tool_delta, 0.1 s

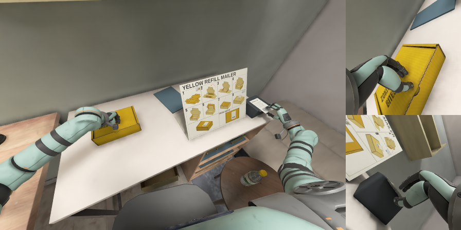R 575 496 468, -11 53 84, -24 -84 49, 24, tips 13 21 104, 17 56 106, 4 58 105. L -287 495 354, -2 100 3, 4 3 -100, 22, tips 13 -21 105, 18 -54 105, 3 -57 105. Base. Head -12 46. Camera 575, 1 76 65, 100 -1 0

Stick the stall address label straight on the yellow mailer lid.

R500500500500500500491t500503500i500494500m500495500 L500500501500500500500t500499500i500498500m500500500 B500500500 E500500
